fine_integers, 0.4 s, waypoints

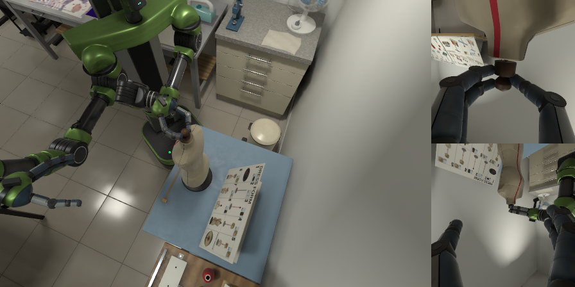R 554 -487 1328, 23 85 -47, -97 22 -9, 126, tips 0 -73 146, 12 72 147, -12 71 147. L 593 -143 1273, 98 3 -21, -3 100 -1, 19, tips 0 18 143, 12 -20 146, -12 -17 145. Base. Camera 928 -276 1921, -33 27 -91, 62 79 1
55363,-48654,132813,-13847,16367,7289,12610,0,-7293,14559,1151,7242,14659,-1152,7146,14668,59318,-14276,127300,-321,17829,141,1905,0,1773,14321,1152,-1976,14580,-1152,-1707,14505,0,0,0

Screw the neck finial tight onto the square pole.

55407,-48597,132815,-13846,16370,7286,12610,0,-7287,14564,1151,7315,14657,-1152,7177,14657,59408,-13631,127329,6149,16999,-5034,427,0,-149,13540,1151,20,13881,-1151,-116,14003,2,1,2
